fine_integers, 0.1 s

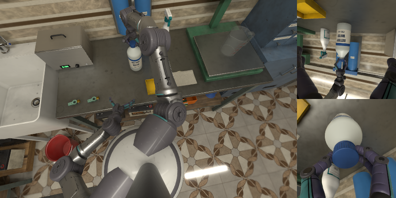R 393 -444 226, 8 -6 -99, 99 16 7, 27, tips 0 -22 95, 8 16 96, -8 17 96. L 265 -173 150, 42 -80 -42, 89 46 0, 83, tips 0 62 88, 8 -62 89, -8 -62 89. Camera 12 -47 788, 21 -30 -93, -82 -57 0
39331,-44353,22614,19771,23064,111,2678,0,-2153,9527,760,1630,9635,-760,1681,9634,26530,-17253,14984,10785,17771,-6847,8320,0,6249,8757,760,-6200,8886,-760,-6199,8887

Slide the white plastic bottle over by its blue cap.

38052,-41269,23371,21982,20969,-48,1180,0,1186,7582,760,-1258,8141,-760,-1207,8140,26521,-17219,14989,10782,17769,-6848,8320,0,6265,8744,760,-6194,8893,-760,-6194,8893
